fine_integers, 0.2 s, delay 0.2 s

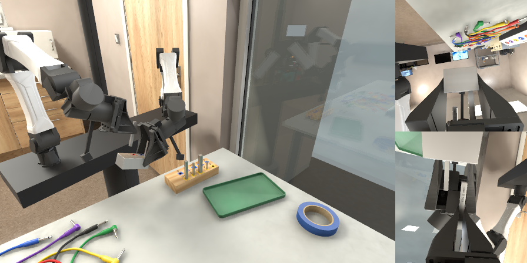R 364 -134 1016, 16 90 -41, -99 14 -9, 7. L 392 -133 917, -12 -94 -32, 98 -15 8, 50. Camera 925 -501 1323, -57 70 -43, 77 63 0
36430,-13449,101621,-14131,15365,8165,699,39152,-13285,91699,15930,12871,-10699,4994

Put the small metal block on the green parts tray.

36638,-13276,99465,-14096,14069,8186,235,39141,-13282,91678,15932,12888,-10690,3963
